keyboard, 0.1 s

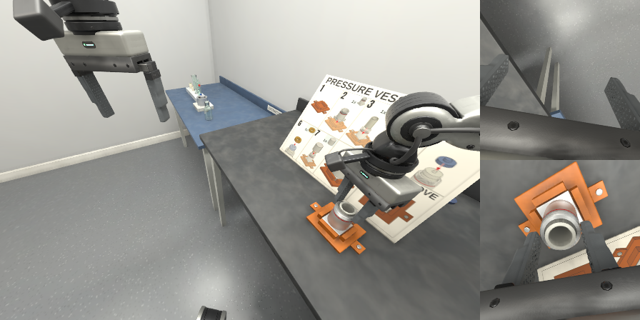R 243 309 204, 0 100 0, -23 0 97, 46. L -202 128 292, 0 100 0, -99 0 16, 110. Base. Camera 395, 0 65 76, 100 0 0

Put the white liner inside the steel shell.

R> z10
